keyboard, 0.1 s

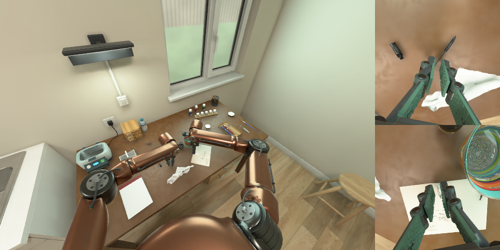R 49 829 559, -2 100 0, 8 0 100, 14. L -122 833 453, 0 100 0, 100 0 -7, 12. Camera 1625, 0 70 71, 100 0 0

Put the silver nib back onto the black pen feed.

R> a1 f1 l1 L> s1 e4
